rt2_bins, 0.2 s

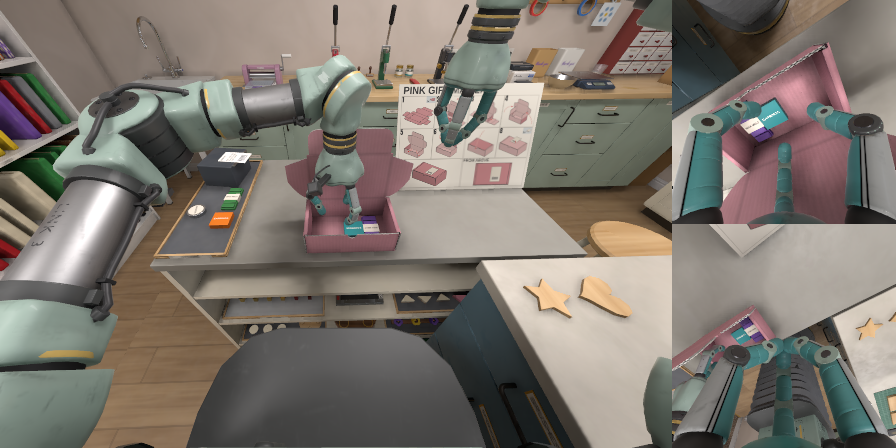R 538 -229 1104, 0 0 -100, -85 -53 0, 0, tips 0 -8 146, 7 3 146, -6 3 147. L 492 -10 959, 1 0 -100, -3 100 0, 60, tips 0 38 146, 33 -18 146, -34 -18 146. Base. Head 0 45. Camera 108 -2 1298, 70 0 -71, 0 -100 0

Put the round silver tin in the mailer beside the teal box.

0 128 129 128 128 128 128 255 128 128 128 128 128 128 128 128 128 119 163 133 128 128 128 144 128 128 128 128 127 128 129 127 128 128 128 128 128 128
